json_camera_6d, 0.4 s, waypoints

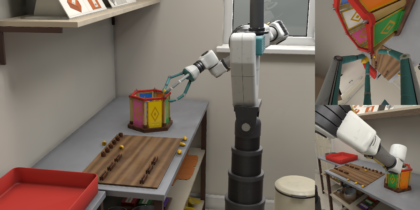R 43 -60 2450, -76 60 -25, 63 57 -52, 39, tips 0 -16 199, 40 23 200, -14 8 201. Base. Camera 793, -1 -96 -27
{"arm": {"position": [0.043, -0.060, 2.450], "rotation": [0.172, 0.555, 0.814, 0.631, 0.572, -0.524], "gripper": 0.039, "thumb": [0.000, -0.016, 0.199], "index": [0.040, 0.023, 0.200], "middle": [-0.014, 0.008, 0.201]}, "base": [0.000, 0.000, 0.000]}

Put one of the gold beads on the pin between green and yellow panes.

{"arm": {"position": [0.041, -0.061, 2.460], "rotation": [0.133, 0.567, 0.813, 0.607, 0.602, -0.519], "gripper": 0.025, "thumb": [0.000, -0.012, 0.198], "index": [0.041, 0.023, 0.199], "middle": [-0.010, 0.003, 0.199]}, "base": [0.000, 0.000, 0.000]}
